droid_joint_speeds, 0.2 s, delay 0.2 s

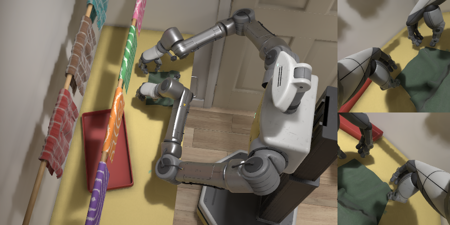R joints 31 60 -42 110 50 -56 30, 642 -303 807, -3 4 -100, 93 37 -1, 32, tips 15 27 134, 25 75 135, 7 75 135, -11 76 131. L joints 54 8 -68 94 14 -87 80, 604 -152 815, 5 -8 -100, -99 12 -6, 32, tips 15 -27 134, 25 -75 135, 6 -75 135, -11 -76 131. Torso joints 675. Base. Camera 265 745 2441, 13 -46 -88, -96 -27 0

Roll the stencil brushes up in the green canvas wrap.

[0.00, 0.00, 0.00, 0.00, 0.00, 0.00, 0.00, 0.69, 0.000, 0.000, 0.000, 0.000, 0.000, 0.000, 0.000, 0.000, 0.000, 0.000, 0.000, 0.000, 0.02, -0.06, 0.02, -0.09, 0.03, -0.05, 0.03, 0.69, 0.000, 0.000, 0.000, 0.000, 0.000, 0.000, 0.000, 0.000, 0.000, 0.000, 0.000, 0.000, 0.000, 0.000, 0.000, 0.00]
